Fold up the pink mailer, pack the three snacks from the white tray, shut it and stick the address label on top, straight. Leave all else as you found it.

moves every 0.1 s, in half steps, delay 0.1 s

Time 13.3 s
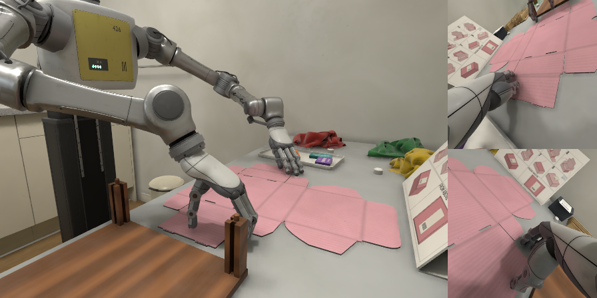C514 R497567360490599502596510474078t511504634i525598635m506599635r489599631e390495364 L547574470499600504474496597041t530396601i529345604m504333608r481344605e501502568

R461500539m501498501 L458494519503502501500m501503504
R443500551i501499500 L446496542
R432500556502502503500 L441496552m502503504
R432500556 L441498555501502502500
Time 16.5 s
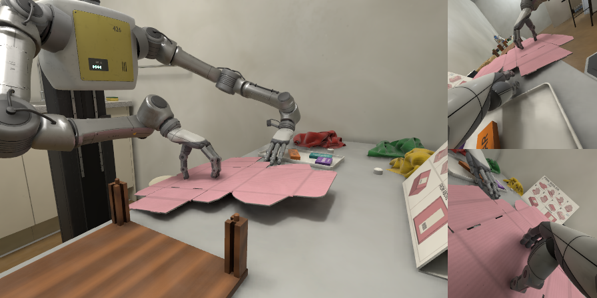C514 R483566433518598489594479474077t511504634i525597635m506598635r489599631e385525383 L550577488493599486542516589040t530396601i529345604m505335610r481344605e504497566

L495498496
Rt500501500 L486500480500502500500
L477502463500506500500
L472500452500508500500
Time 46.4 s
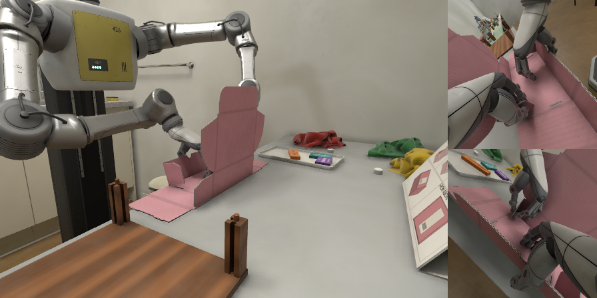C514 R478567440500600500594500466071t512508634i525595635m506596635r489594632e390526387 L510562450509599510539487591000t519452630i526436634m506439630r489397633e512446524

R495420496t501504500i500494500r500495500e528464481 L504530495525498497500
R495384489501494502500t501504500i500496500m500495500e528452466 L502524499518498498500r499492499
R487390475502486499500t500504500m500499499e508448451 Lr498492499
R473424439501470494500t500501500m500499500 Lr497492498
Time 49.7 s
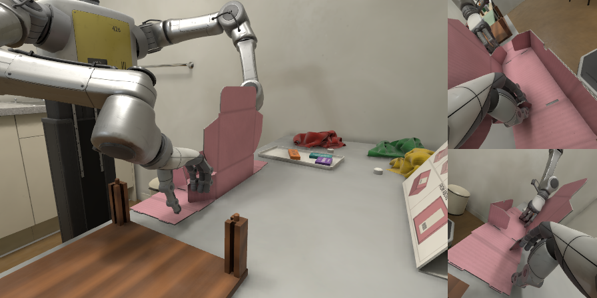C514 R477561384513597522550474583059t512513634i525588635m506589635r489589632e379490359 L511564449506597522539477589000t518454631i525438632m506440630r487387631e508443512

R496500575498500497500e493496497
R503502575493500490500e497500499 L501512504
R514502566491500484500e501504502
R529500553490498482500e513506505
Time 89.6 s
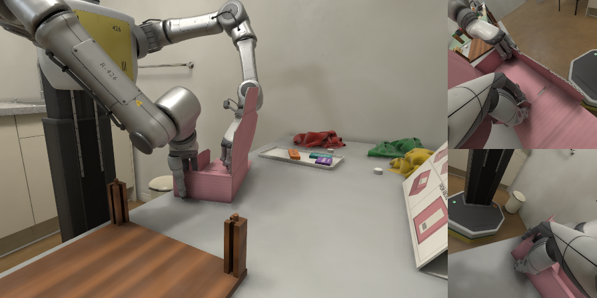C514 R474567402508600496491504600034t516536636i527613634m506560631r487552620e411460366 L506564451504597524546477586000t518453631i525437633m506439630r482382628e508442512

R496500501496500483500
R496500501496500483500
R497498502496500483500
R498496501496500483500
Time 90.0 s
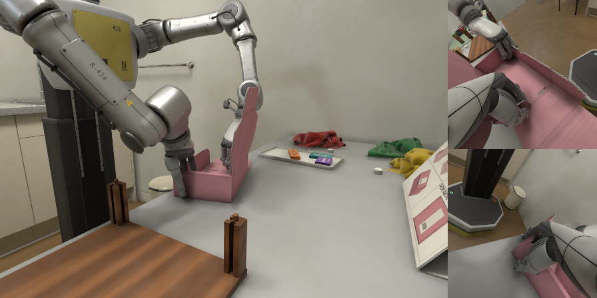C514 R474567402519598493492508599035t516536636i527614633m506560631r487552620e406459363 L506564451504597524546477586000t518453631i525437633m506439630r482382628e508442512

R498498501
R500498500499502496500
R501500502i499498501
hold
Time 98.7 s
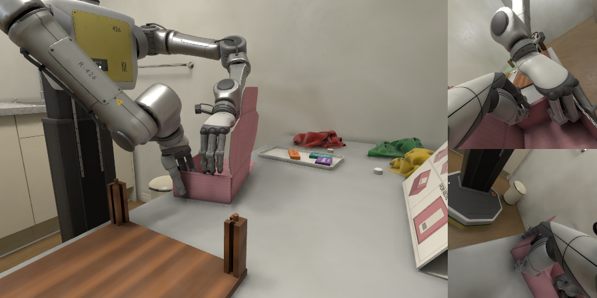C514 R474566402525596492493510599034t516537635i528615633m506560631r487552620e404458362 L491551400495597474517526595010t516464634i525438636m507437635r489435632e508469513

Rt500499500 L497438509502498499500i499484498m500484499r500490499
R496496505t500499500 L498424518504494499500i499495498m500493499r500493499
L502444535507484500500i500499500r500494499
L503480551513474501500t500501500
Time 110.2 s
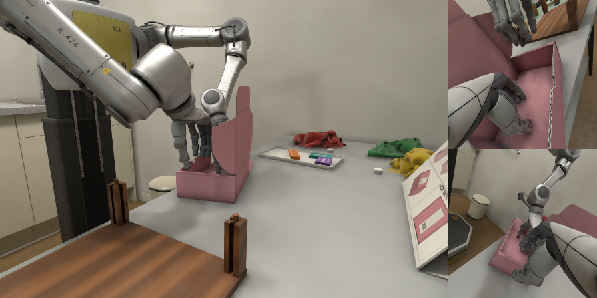C514 R482542398505599514535485592054t513518634i525586635m507589636r489585631e401451360 L498567432500600500460500592046t514479634i524416635m506417635r489415631e510456516

R518500536492534506500
R517504535492536506500m500498500
R518504536492536506500
R516504538493534505500
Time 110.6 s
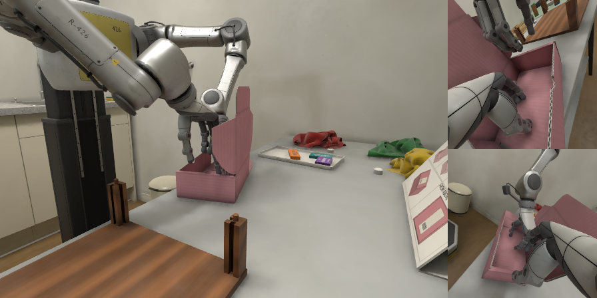C514 R485542405502600507558493581052t513517634i525585635m506585635r489585631e403446362 L498567432500600500460500592046t514478634i524416635m506417635r489415631e510456516

R517504539492534503500
R519506535491532504500
R523520533492532506500
R524540527493528505500
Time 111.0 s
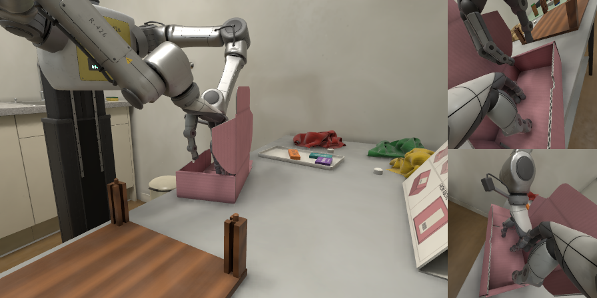C514 R489545412500600501577500564052t513517634i525585635m506585635r489585631e410440366 L498567432500600500460500592046t514478634i524416635m506417635r489415631e510456516

R523566513
R521584502498504501500
R514590503i502508501
R506584508i503512501
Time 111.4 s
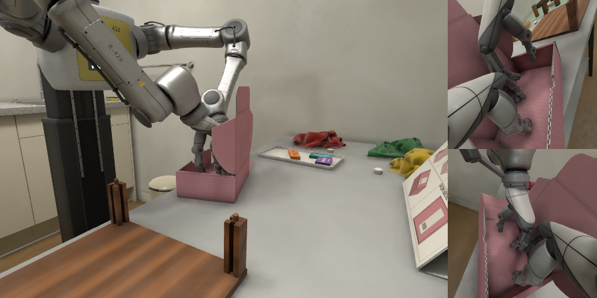C514 R493559411499600500582501558046t513517634i522574634m506585635r489585631e415452369 L498567433499600498460501592046t514477633i524416636m507416635r489415631e511457518

R499568513i503516501
R496550519i504518501
R495530521i504515500
R494520519
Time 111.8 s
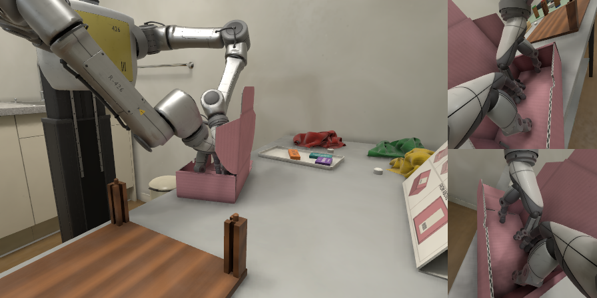C514 R494567411500600502583499556052t513517634i522586636m506584635r489585631e414461368 L498567433500600498460502592045t514477633i524416637m506417635r489415631e511457518

Ri505507499
Ri507505499
Ri505505499m501501500r500501500 L497506502t499505501
Rt500500501i506505500 L497462502t499507501i501499499m501497500r500499500
Ri505506500 L497414499t499508500i501496499m501495500r500497500e490400478
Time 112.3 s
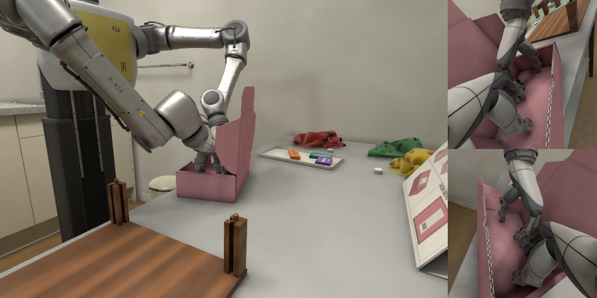C514 R494567411500600502582499557054t513516633i524588635m507584635r489585631e415461369 L498567434499600499459501591045t514479634i524418636m506417635r489415631e511455518

Rt500505500i501498500m500500501 L494376499503504498500t499506500i501492500r500496500e487370492
R490516514496494501500t501510499i499494500m500499500 L487380513499510498500i500489500m501495500e492390520
Rt501511499i498493500m500499500 L471430556494524499500i501491499e511454573
Rt500509499i499493500 L458470592487538499500i500497500m500499500e526512623
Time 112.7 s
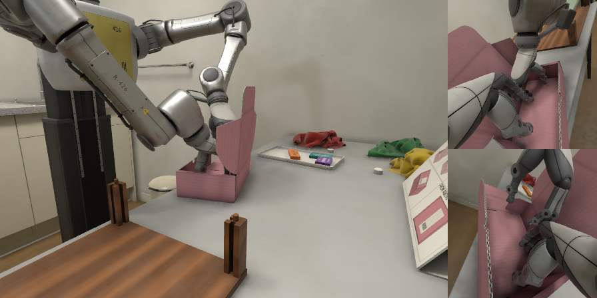C514 R494567413499600500581500558050t513519634i525589635m507583635r489586631e416460369 L496545436500600498464502593059t513486634i525411636m507411635r488411631e511436525

Rt500504500 L452494610483546500500i500501500e527550656
Rt500501500i500495500 L450504614481546501500e514566662
Rt499499500m500501500 L447506614481546501500e499570668
L448510611481546501500e481580671
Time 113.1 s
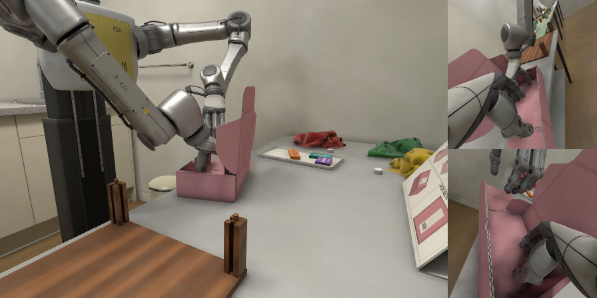C514 R494567413500600500581500558047t514522634i524587635m507582635r489586631e416460369 L486544458499599486494514599060t512487634i525411635m507411635r488411631e514448558

Rt499498500e506514505 L452522606481544501500e463596666
Ri501497501m500501501 L459544596486536500500e451606645
L474578569493522500500
R492516498t499497500 L484590537
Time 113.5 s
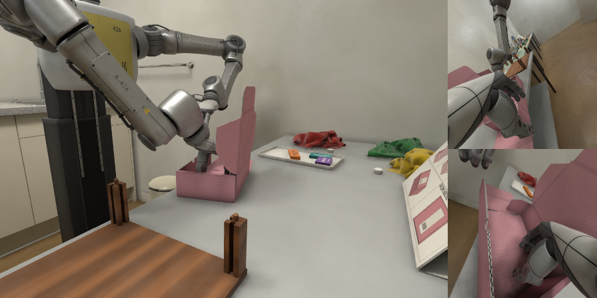C514 R494567413500600500581500558048t514521634i524587635m507583635r489586631e415461369 L477551478495597475522525594060t512487634i525411635m507411635r488411631e506468586

Rt499497500m500501500r500499500 L492558513
Rm500502500 L497518502
Rt500497500
Rt500497501i501497500
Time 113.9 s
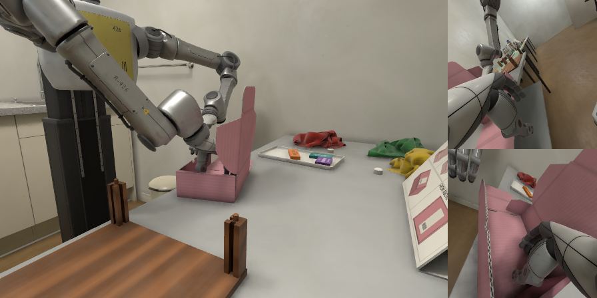C514 R495567413500600500581500558051t513518633i524586635m507584635r489585631e415461369 L476561481494597475523526594060t512487634i525411635m507411635r488411631e503477589

Rm500501501
Ri502496500
L498498497
hold
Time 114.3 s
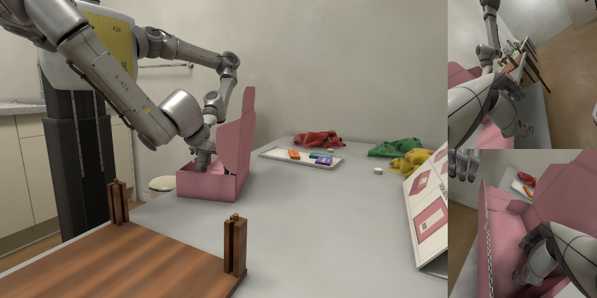C514 R495567413500600500581500558051t513518634i525586635m507584635r489585631e416461369 L476561481494597475523526594060t512487634i525411635m507411635r488411631e503476589

Ri501496500m499502500
hold
Rt500497500m499502501
L501500497
Rm500501501 L522500492
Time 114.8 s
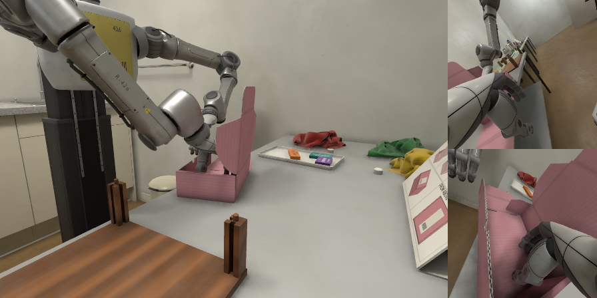C514 R495567413500600500581500558052t513517634i525585635m506585635r489585631e416461369 L476561481494597475523526594060t512487634i525411635m507411635r488411631e503476588

Ri501496500 L551498487
Rm501501501 L569498477
Ri500495500 L572500467
L562500453
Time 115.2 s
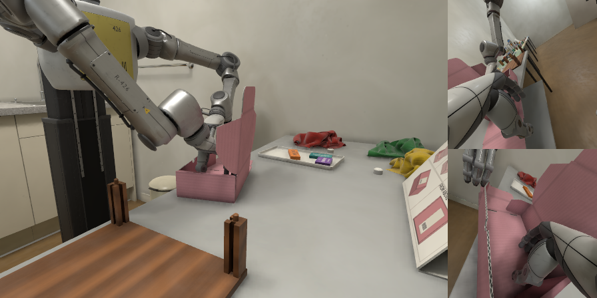C514 R495567413500600500581500558052t513517634i525585635m506585635r489585631e415461369 L487561477493597475523526594060t512487634i525411635m507411635r489410631e504478587

L546498439500500500500
L531498428502500506500
L520498423503500512500
L503498430504500517500
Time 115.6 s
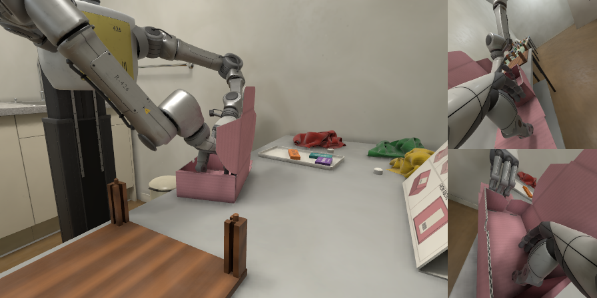C514 R495567413500600500581500558052t513517634i525585635m506585635r489585631e415461369 L496561464490596476523526594059t512487634i525411635m507412635r489411631e508480573

Ri500495500 L482496442505498518500
Ri499495500m501502501 L467496459505498518500
Ri499495501 L463498474504500517500
L474498486502500511500
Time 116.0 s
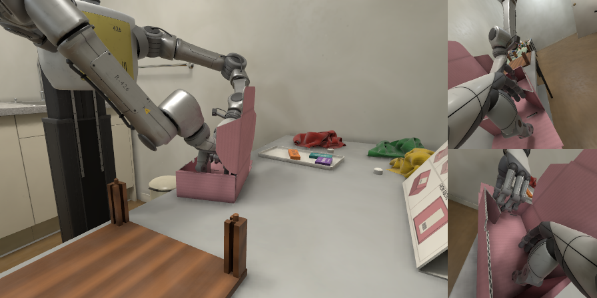C514 R495567413500600500581500558052t513517634i525585635m506585635r489585631e415461369 L492561454477595479519525595059t512487634i525412635m507411635r489411631e510481563

L487498495i500498500
Rt500501500
Rt500502500
Li501499500
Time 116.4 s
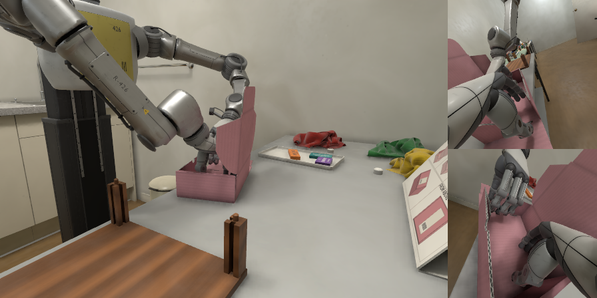C514 R494567413501600501581499558053t513516634i525585636m507585636r489585631e415461369 L489560453474594480518525595060t512487634i524411635m507411635r489411631e510481562

hold
Rt500502500i500495499
hold
Rm499500500
Rt500502500
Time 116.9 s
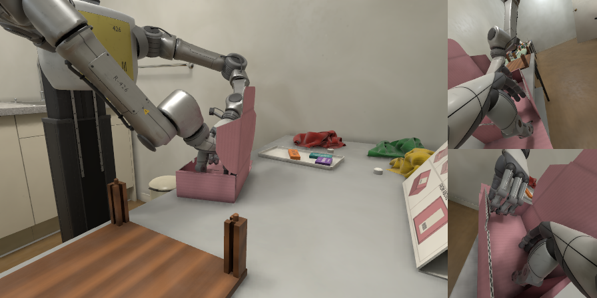C514 R494567413500600500581500558053t513516634i525585636m507585635r489585631e415461369 L489560453474594480518525595060t512487634i525411635m507411635r489411631e510481563

hold
Rt500503500
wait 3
Rt501504500i500494500m500499501
hold
Rt501504499i500494499 Li500501500
Ri500494499
hold
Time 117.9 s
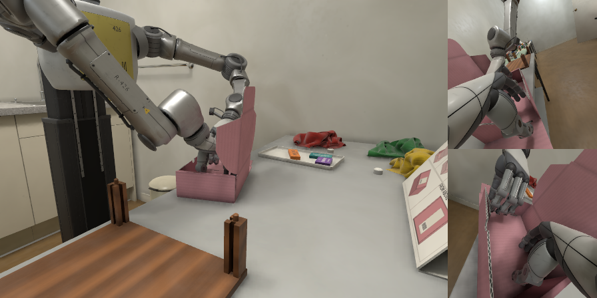C514 R494567413500600500581500559050t513518634i525583635m506585635r489585631e415461369 L489560453474594480518525595060t512487634i525411635m507411635r489411631e510481563

L506484501499500496500
Rt500501500 L518466505499500491500
Ri500499500 L523452506498500489500
Rt500500501i500500501 L520446508497500492500i499500500
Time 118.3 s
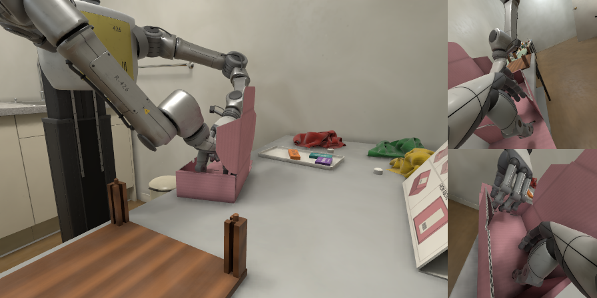C514 R494567413500600500581500559048t513519633i525581635m506585635r489585631e415461369 L492556453478595479519525595059t512487634i525412635m507411635r489411631e511476564

Ri501501501 L513460505
Rt500499501m500498502 Li500499500
Ri501502500m500498501
Rt500498500 L499500498
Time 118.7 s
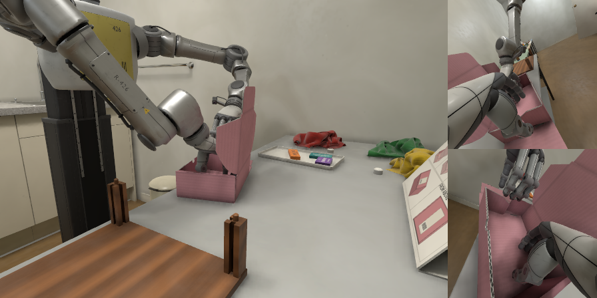C514 R494567413500600500581500559048t513519634i525581635m507585635r489585631e415461369 L495550454480596478520526595060t512487634i524411635m507411635r489411631e512472566

Rt500497500i500503500m500498501
Ri500503501 L498498508499500498500t500502500i500498500m500498500r500498500
Ri500504501 L498492550488496494500t499505500i500495500m500495500r500495500
Rt499497500m500498501 L497488594476490490500t499508500i500492500m500492500r500492500
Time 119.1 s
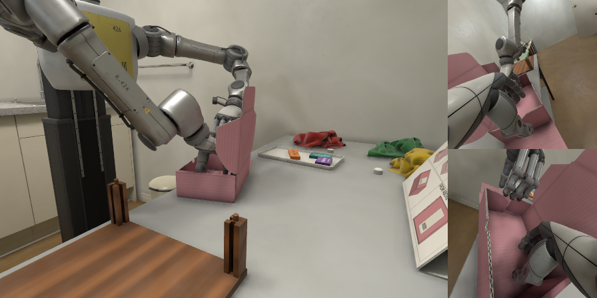C514 R494567413500600500581500559049t513519634i525582635m506585635r489585631e415461369 L495549456481595477520527594062t512488634i525410635m507410635r489409631e510473572

Rt499497500i499505500 L495498620469488490500t498510500i500490500m500490500r500490500
Rt499496500i499505500m500497501 L494510618469488490500t498511500i500490500m500489500r500489500e392584661
Ri499506500 L493528609469488494500t498511500i500490500m500489500r500490500e381584638
L493542599470488499500t498510499i500490500m500490500r500490500
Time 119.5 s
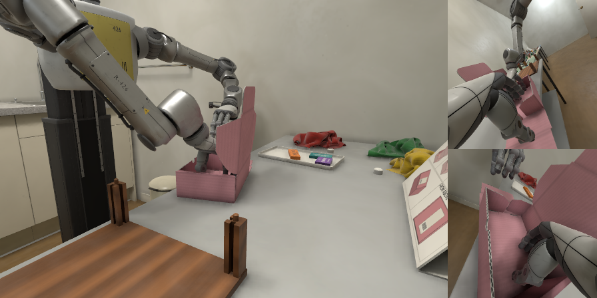C514 R494567413501600500581500559052t513516634i525584635m506585635r489585631e415461369 L494549479491589456515545588088t510501634i525397636m507397636r488396631e490488605

Rt500499500 L495556598470488502500t499507499i500495500m500492500r500493500
L494568604470488502500i500496500r500495500
Ri501502500 L492574605467486501500
L491576603467486501500
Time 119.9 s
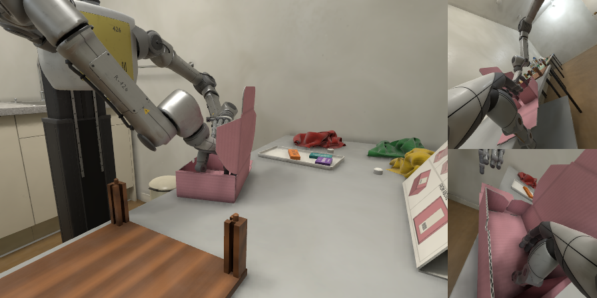C514 R494567413501600500581500559054t513516634i524586635m506585635r489585631e415461369 L493560499494577437507563577104t509510633i525388635m507387636r488387631e461506620

Ri501501500 L492558581475490503500
Rt500500501m500497500 L496530539488494501500
hold
Rt500501500i500499501
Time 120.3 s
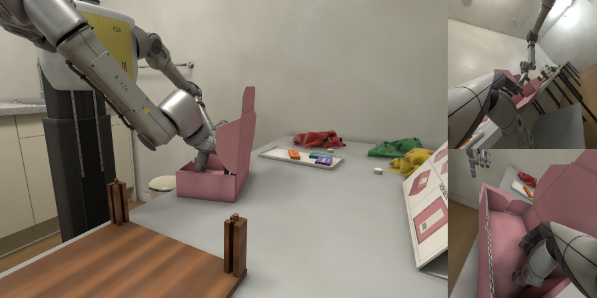C514 R494567413500600499581500559054t513516634i525587635m506585635r489585631e416461369 L493569512498567426502574567104t509510633i525389635m507387636r488386631e450512622

L497500499
Ri500498501 L502514496498502501500
L511540488496502501500
Ri500497501 L516560481493502500500
